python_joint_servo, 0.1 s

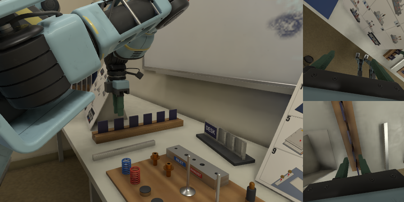R joints 150 11 -122 97 -65 64 99, 495 -34 98, 0 -1 -100, -45 -90 0, 30. L joints -3 130 52 98 122 -92 38, 490 323 294, 0 0 -100, 0 -100 0, 110. Torso joints 315. Base. Camera -89 -581 322, 80 55 -23, 56 -83 0
right.servo_j([2.609, 0.196, -2.123, 1.691, -1.131, 1.114, 1.723])
right.gripper.move(0.030)
left.servo_j([-0.061, 2.273, 0.904, 1.716, 2.129, -1.608, 0.661])
left.gripper.move(0.110)
torso.move(0.315)
base.move(0.000, 0.000, 0.000)

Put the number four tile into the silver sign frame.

right.servo_j([2.586, 0.195, -2.140, 1.705, -1.159, 1.080, 1.743])
right.gripper.move(0.015)
